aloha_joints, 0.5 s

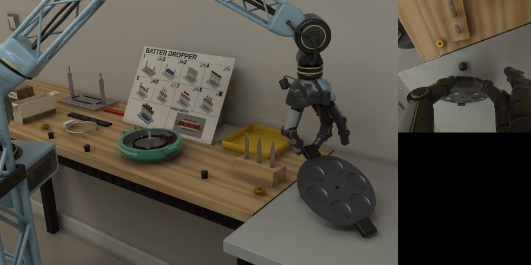R joints 65 41 -13 80 11 59 -33, 290 -752 152, 3 -3 -100, 68 -74 4, 33, tips 0 -29 175, 30 95 176, 0 27 178, -30 94 176. Torso joints 489. Camera -886 -757 636, 91 22 -36, 22 -97 -3
[1.138, 0.714, -0.228, 1.390, 0.196, 1.025, -0.580, 0.22, 0.000, -0.029, 0.175, 0.030, 0.095, 0.176, 0.000, 0.027, 0.178, -0.030, 0.094, 0.176, 0.489]

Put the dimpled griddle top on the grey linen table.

[1.102, 0.778, -0.206, 1.495, 0.218, 0.858, -0.560, 0.12, 0.000, -0.003, 0.165, 0.030, 0.095, 0.176, 0.000, -0.013, 0.159, -0.030, 0.094, 0.176, 0.489]
